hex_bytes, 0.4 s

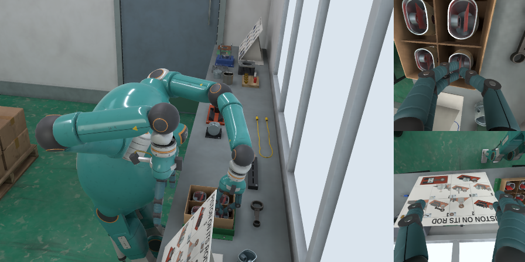R -53 646 786, 0 100 0, 12 0 99, 126, tips 0 -75 146, 12 74 147, -12 74 147. L 140 907 1069, -19 98 2, 98 19 -10, 0, tips 0 8 145, 12 -7 146, -12 -7 146. Base. Camera 982, 2 49 87, 100 -5 0

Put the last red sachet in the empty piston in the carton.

800800800800800800000800800800800800800800800800803818867800800800FFF800800800800800800800800800800800800
